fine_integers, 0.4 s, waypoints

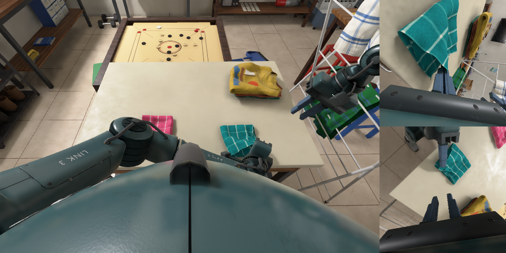R 441 -336 941, 9 32 -94, 45 83 33, 22. L 393 -239 817, 73 -42 -53, 46 -27 85, 2. Base. Head 0 55. Camera 101 0 1353, 57 0 -82, 0 -100 0
44113,-33553,94061,7420,29919,5267,2228,39348,-23895,81672,19053,10913,6102,188,0,0,0,6,9612

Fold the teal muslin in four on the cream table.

44114,-33549,94068,7419,29918,5268,2228,39329,-23886,81664,19054,10916,6098,0,1,6,0,-3,9604
